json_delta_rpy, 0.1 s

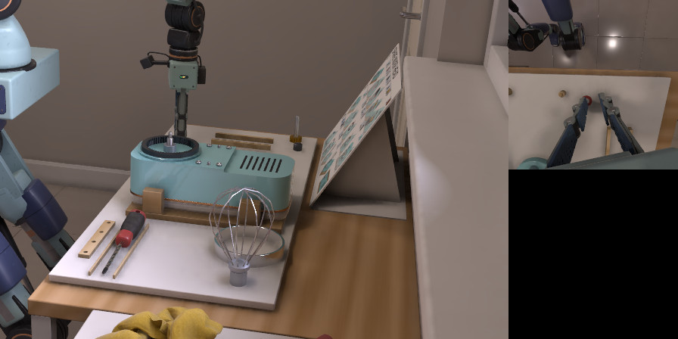R 352 247 760, -1 0 -100, -25 97 0, 28. Base. Camera 685 -1514 1366, -8 93 -35, 99 11 6

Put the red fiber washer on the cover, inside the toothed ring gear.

{"arm": {"position": {"x": -2.6, "y": 10.0, "z": 0.0}}}
